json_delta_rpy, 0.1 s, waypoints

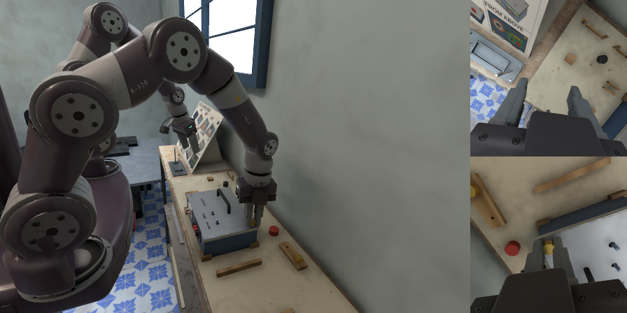R 451 -97 942, -1 2 -100, -99 17 1, 16. L 372 329 1007, 28 14 -95, 42 -91 -1, 60. Base. Camera 196 -556 1336, 36 85 -38, 93 -37 5

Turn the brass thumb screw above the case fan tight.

{"right": {"position": {"x": 0.6, "y": -0.8, "z": 1.0}, "rotation": {"roll": 0.0, "pitch": 0.0, "yaw": 1.7}, "grip": 0.00}, "left": {"position": {"x": 0.4, "y": -0.3, "z": 0.6}, "rotation": {"roll": -0.3, "pitch": 0.0, "yaw": 0.1}}, "base": {"forward": -0.4, "left": 0.1, "turn_left": 0.0}}
